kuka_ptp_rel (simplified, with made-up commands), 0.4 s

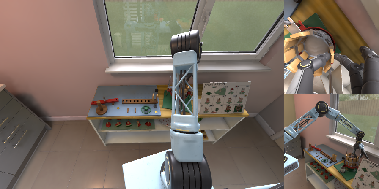R joints 18 50 -27 80 24 51 13, 723 -462 189, 4 -7 -100, 44 -89 8, 8, tips 0 -16 176, 30 94 176, 0 15 178, -30 106 172. Torso joints 507. Camera 17 180 919, 66 -19 -72, -28 -96 0

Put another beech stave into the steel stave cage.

PTP_REL {A1 -0.22, A2 -1.36, A3 -0.44, A4 -0.27, A5 -0.65, A6 1.58, A7 0.37}
GRIP(21.3)
SET_thumb({thumb_x 0.0, thumb_y -8.0, thumb_z 0.2})
SET_index({index_x 0.0, index_y 17.1, index_z -9.1})
SET_middle({middle_x 0.0, middle_y 7.2, middle_z 0.3})
SET_ring({ring_x 0.0, ring_y 9.7, ring_z -7.8})
